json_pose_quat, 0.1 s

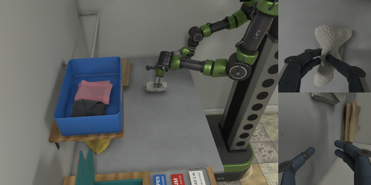R 336 -203 86, 77 0 -64, 64 0 77, 43, tips 0 -30 146, 12 30 147, -12 30 147. L 457 -6 81, 16 -1 -99, -6 -100 0, 7, tips 0 10 142, 12 -13 146, -12 -14 146. Base. Camera 574 1041 1001, -1 -73 -68, -100 4 -3
{"right": {"position": [0.336, -0.203, 0.086], "rotation": [0.299, 0.639, 0.643, 0.299], "gripper": 0.043, "thumb": [0.000, -0.030, 0.146], "index": [0.012, 0.030, 0.147], "middle": [-0.012, 0.030, 0.147]}, "left": {"position": [0.457, -0.006, 0.081], "rotation": [0.003, 0.996, -0.028, 0.083], "gripper": 0.007, "thumb": [0.000, 0.010, 0.142], "index": [0.012, -0.013, 0.146], "middle": [-0.012, -0.014, 0.146]}, "base": [0.000, 0.000, 0.000]}

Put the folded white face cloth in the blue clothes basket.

{"left": {"position": [0.456, -0.014, 0.106], "rotation": [0.002, 0.994, -0.024, 0.104], "gripper": 0.000, "thumb": [0.000, -0.006, 0.134], "index": [0.012, 0.002, 0.139], "middle": [-0.012, 0.002, 0.139]}}
